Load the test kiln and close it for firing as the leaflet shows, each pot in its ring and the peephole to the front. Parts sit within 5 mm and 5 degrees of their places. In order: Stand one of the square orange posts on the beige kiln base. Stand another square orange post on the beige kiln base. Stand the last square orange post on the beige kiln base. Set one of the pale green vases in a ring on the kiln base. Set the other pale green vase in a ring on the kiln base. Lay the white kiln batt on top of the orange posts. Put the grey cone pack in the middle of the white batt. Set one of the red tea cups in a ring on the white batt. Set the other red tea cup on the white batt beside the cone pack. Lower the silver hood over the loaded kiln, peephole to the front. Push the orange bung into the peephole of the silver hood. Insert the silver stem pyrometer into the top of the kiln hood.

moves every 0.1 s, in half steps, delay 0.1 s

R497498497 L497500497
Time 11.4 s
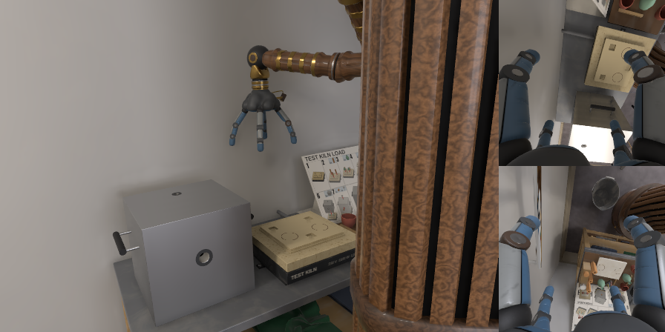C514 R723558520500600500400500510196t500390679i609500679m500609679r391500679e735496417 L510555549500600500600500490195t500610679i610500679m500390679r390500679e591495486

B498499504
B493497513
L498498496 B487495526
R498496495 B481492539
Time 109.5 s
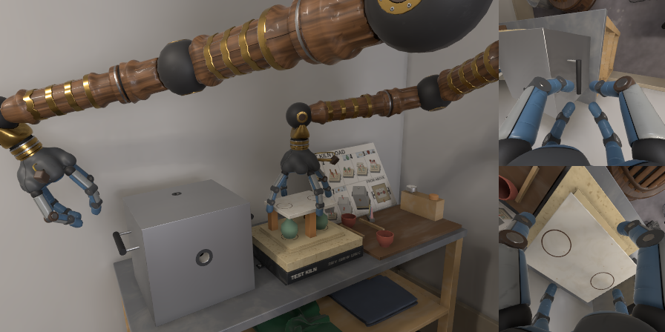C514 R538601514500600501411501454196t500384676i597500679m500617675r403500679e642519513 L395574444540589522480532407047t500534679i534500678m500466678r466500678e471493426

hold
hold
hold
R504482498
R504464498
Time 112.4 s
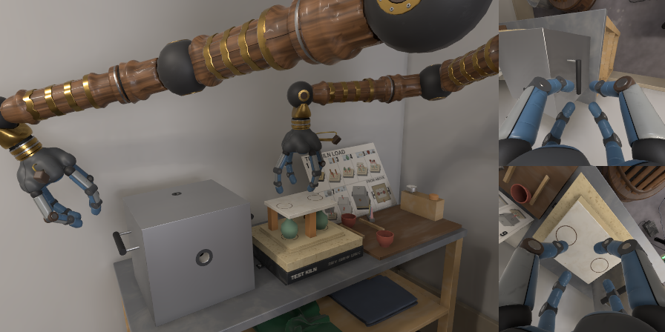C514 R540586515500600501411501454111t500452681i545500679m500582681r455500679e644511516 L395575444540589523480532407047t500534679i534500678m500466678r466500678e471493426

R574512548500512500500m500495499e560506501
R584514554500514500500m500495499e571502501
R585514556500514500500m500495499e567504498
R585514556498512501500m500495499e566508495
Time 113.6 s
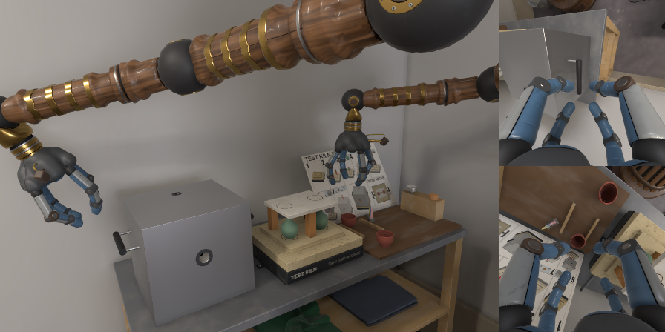C514 R592596552500600500402500479098t500455679i545500679m500573679r455500679e688515511 L395574444540589523480532407047t500534679i534500678m500466678r466500678e471493425

R581524553500514500500e533508485
R578536550500514500500e524516485
R569552546502512499500e512520488
R552568533e498528490
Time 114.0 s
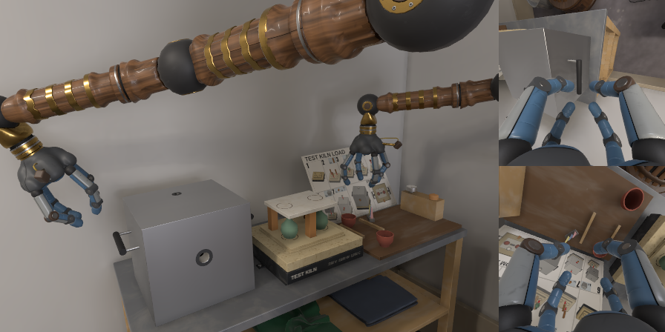C514 R609603564499600499401499489098t500455679i545500679m500573679r455500679e696516508 L396574444540589522480532407047t500534679i534500678m500466678r466500678e471493425

R533576520e487536491
R514566507e481534493
R504548500e479524498
R501524497e483514501
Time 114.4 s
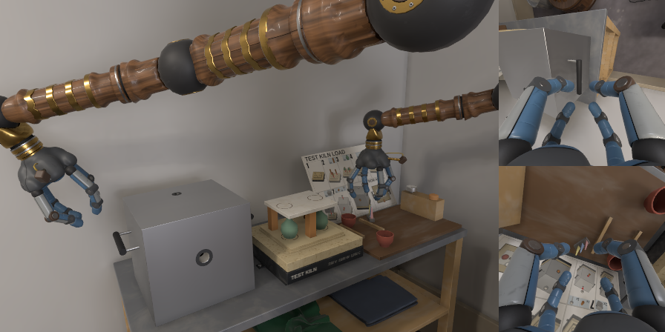C514 R616619568500600499400500490098t500455679i544500679m500573679r455500679e696524505 L396574444540589522480532407047t500534679i534500678m500466678r466500678e471493425

R501506497e488504503
hold
hold
hold
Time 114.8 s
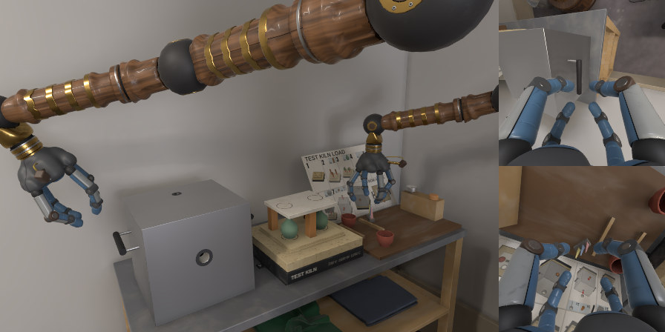C514 R616620568500600500400500490098t500455679i544500679m500573679r455500679e696524505 L396574444540589522480532407047t500534679i534500678m500466678r466500678e471493425

hold
R499498498
R498498496
R498498496
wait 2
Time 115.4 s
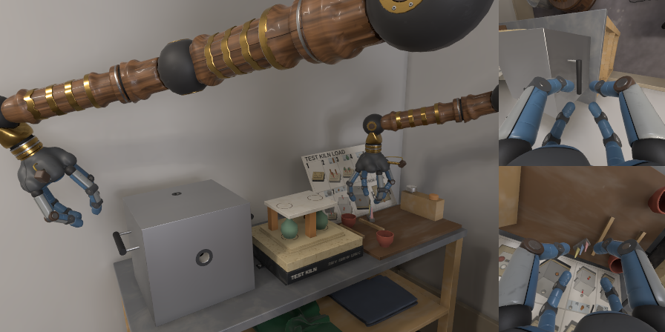C514 R615620568500600500400500490098t500455679i544500679m500573679r455500679e696524505 L395574444540589522480532407047t500534679i534500678m500466678r466500678e471493425

R502514499
R502530499
R501544497
R501552497500502500500
R501556497
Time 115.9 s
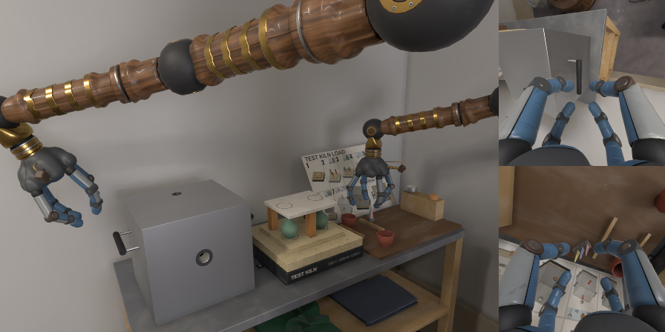C514 R615626568500600500400500490098t500455679i544500679m500573679r455500679e694527504 L395574444540589522480532407047t500534679i534500678m500466678r466500678e471493425

R501552497e473522499
R504538498e478514501
R502526499e482512499
R501520497
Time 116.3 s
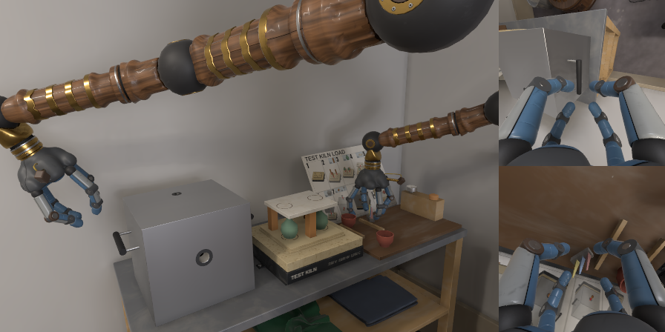C514 R615637568500600500400500491098t500455679i544500679m500573679r455500679e690532503 L395574444540589522480532407047t500534679i534500678m500466678r466500678e471493425

R501516497
R501508497
hold
hold
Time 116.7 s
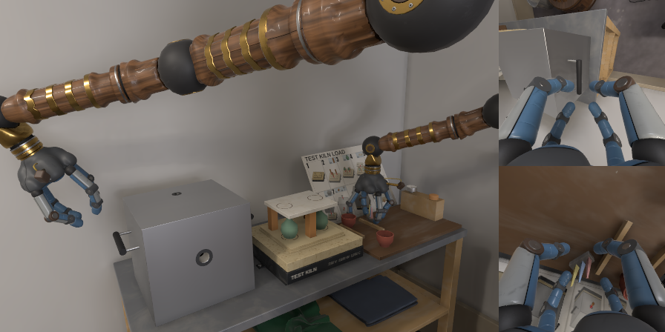C514 R615641568500600500400500491098t500455679i544500679m500573679r455500679e689534502 L395574444540589522480532407047t500534679i534500678m500466678r466500678e471493425

Ri494500501r506500501
hold
Ri494500501r506500501
Ri494500501r506500501
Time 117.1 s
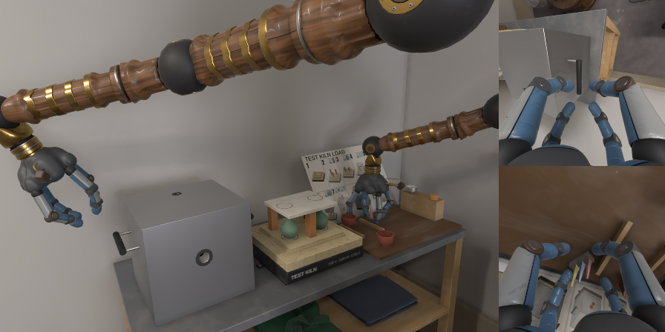C514 R615641568500600500400500491098t500455679i540500680m500573679r459500680e689534502 L395574444540589522480532407047t500534679i534500678m500466678r466500678e471493425

Ri494501501r506500501
Ri494501501r506500501
Ri494501500r508500499
Ri493501500r509500498
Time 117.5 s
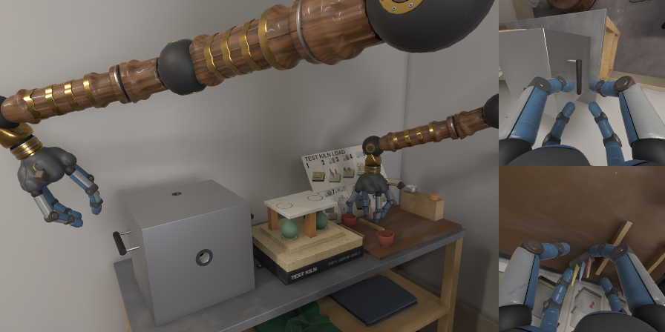C514 R615641568500600500400500491098t500455679i535500682m500573679r466500681e689534502 L395574444540589522480532407047t500534679i534500678m500466678r466500678e471493425

Ri493501499r510500497
hold
hold
R502488499
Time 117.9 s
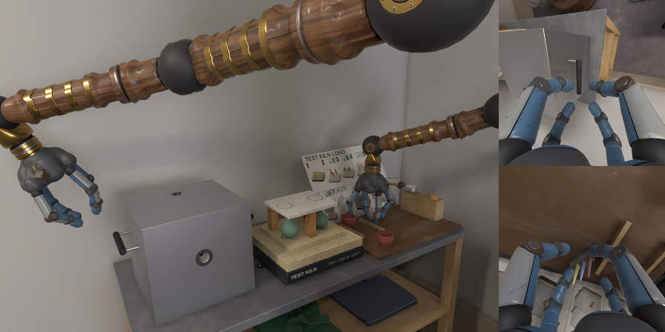C514 R615641568500600499400500491098t500455679i534500683m500573679r468500681e689534502 L395574444540589522480532407047t500534679i534500678m500466678r466500678e471493425

R500468500
R499440498i492500498
R498418495e515464513
R488406488e512458517
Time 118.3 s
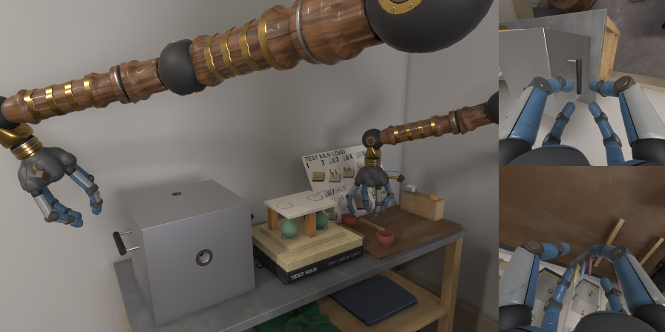C514 R615629567500600500400500491098t500455679i535501684m500573679r469500681e693529503 L395574445540589522480532407047t500534679i534500678m500466678r466500678e471493425

R476404480498502501500e504460518
R460414470498512501500e491468519
R448426462498522501500
R434440455498528501500
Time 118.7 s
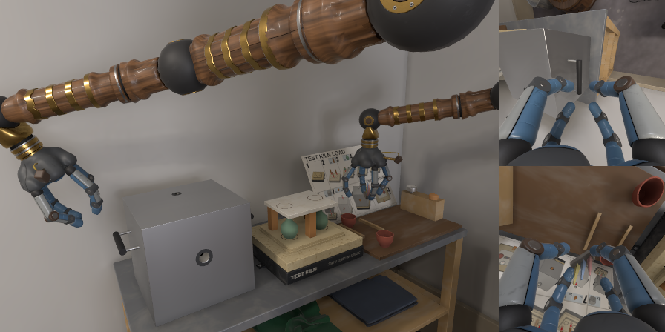C514 R607610562500600501400500500098t500455679i535500684m500573679r469500681e695522506 L396574444540589522480532407047t500534679i534500678m500466678r466500678e471493425

R426452448497532499500
R422462443499532498500e448502517
R419468442500530500500e446502516
R420468444498528501500e443502515
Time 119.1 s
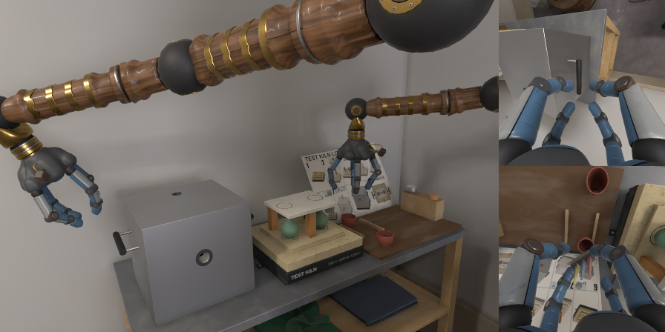C514 R590602550500600501403500524098t500455679i535500684m500573679r469500681e686522509 L395574444540589522480532407047t500534679i534500678m500466678r466500678e471493425

R422468443498528501500
R422470443500528500500
R422470443500530500500
R421468441500530500500e430502510
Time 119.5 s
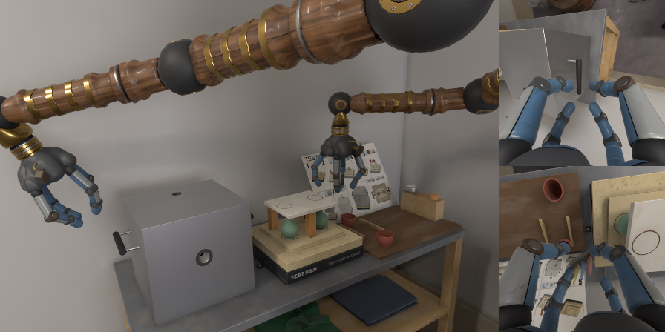C514 R574596539500600500409500542098t500455679i535500684m500573679r469500681e677523511 L395574444540589522480532407047t500534679i534500678m500466678r466500678e471493425

R422470443501528502500e427498509
R422470443501528502500e424500506
R422470443498530501500e420502503
R422472445498530501500e419502500
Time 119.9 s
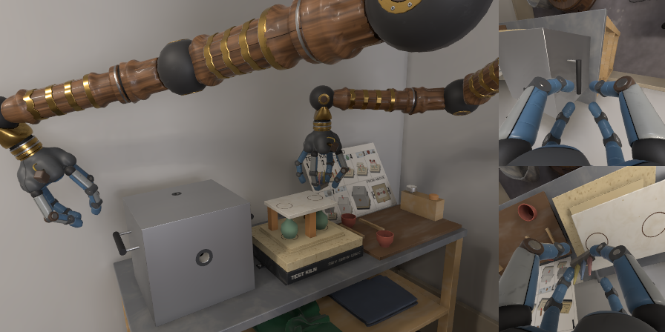C514 R556589527500600501421500562098t500455679i535500684m500573679r469500681e662523512 L395574444540589522480532407047t500534679i534500678m500466678r466500678e471493425

R426480448501530502500e421502496
R435498453501526502500
R447518460500518500500
R470532476500510500500
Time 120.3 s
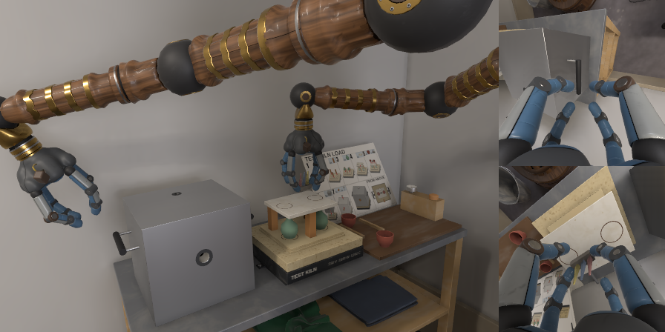C514 R540587516501600500436500577098t500455679i535500684m500573679r469500681e646524511 L395575444540589523480532407047t500534679i534500678m500466678r466500678e471493426

R491536491
R503524497
hold
hold
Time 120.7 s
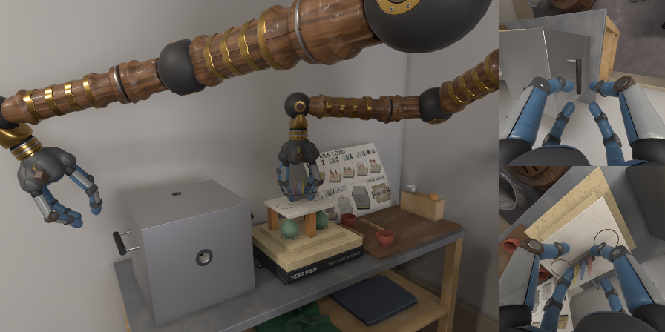C514 R538594514501600500438500579098t500455679i535500684m500573679r469500681e642528509 L395574444540589522480532407047t500534679i534500678m500466678r466500678e471492426

hold
R502500499
R504504498
R505508498
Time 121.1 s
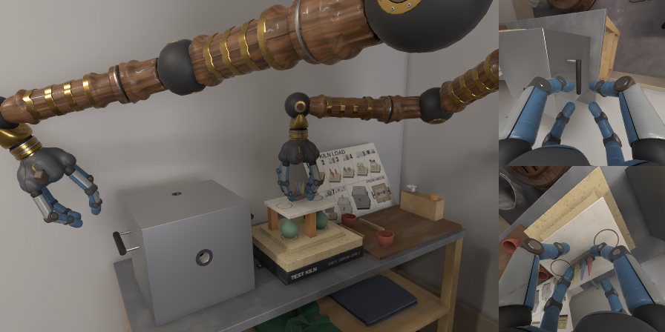C514 R537594514501600500438500578098t500455679i535500684m500573679r469500681e642528509 L395574444540589523481532407047t500534679i534500678m500466678r466500678e471493426

R505508498
R504508498
R504510498
Re496498500
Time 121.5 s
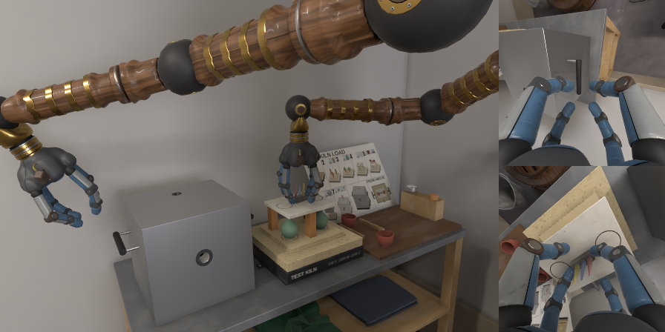C514 R538596514501600500438500578098t500455679i535500684m500573679r469500681e642529508 L395574444540589522480532407047t500534679i534500678m500466678r466500678e471493426

hold
hold
hold
Ri507500500r494500499
Ri506500499
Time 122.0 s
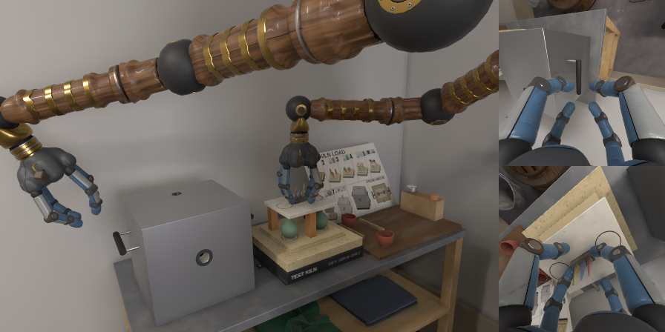C514 R538596514500600500438500578098t500455679i534500683m500573679r468500681e642529509 L395574444540589523481532407047t500534679i534500678m500466678r466500678e471493426

Rr494500499
Ri509500501r491500501
Ri513501503r494500502
Ri513501503r497500501
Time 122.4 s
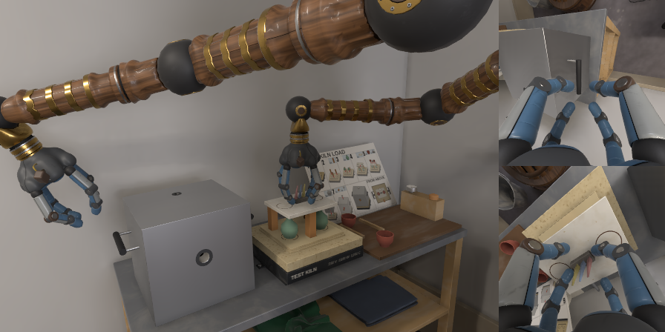C514 R538597514500600500438500578098t500455679i538500682m500573679r461500680e642529509 L395574444540589522480532407047t500534679i534500678m500466678r466500678e471493426

Ri509501503
Ri505500502
R502502499i500500502
Ri497499501
Ri495499501
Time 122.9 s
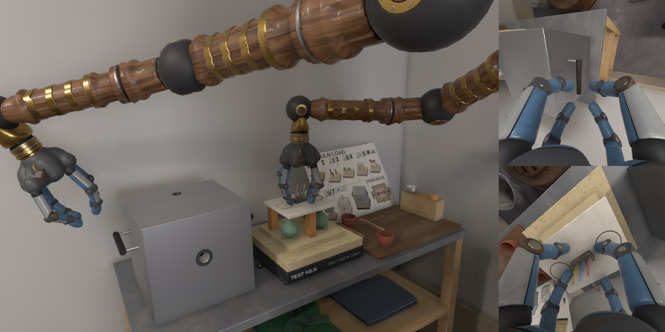C514 R538596514500600500438500578098t500455679i544501684m500573679r458500681e642529509 L395574444540589522480532407047t500534679i534500678m500466678r466500678e471493425

Ri494500500
R504500500
R507486501i496500499
R504464500i499500498
